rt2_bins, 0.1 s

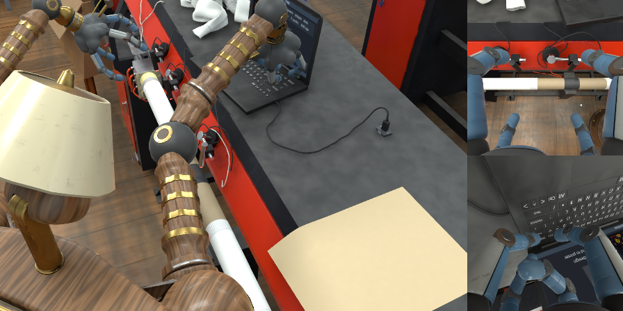R 950 -65 1447, 46 1 -89, 89 3 46, 0, tips 0 -25 179, 35 0 179, 0 -26 113, -34 0 179. L 894 446 1409, 50 -50 -71, -15 -85 50, 160, tips 0 90 179, 89 0 179, 0 -90 179, -89 0 179. Camera -247 -424 2295, 66 28 -70, 40 -92 1

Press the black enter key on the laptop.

0 129 131 124 128 128 128 255 128 128 128 128 128 128 128 128 128 128 128 128 128 128 128 128 128 128 46 128 128 128 128 128 128 128 128 128 128 128 128
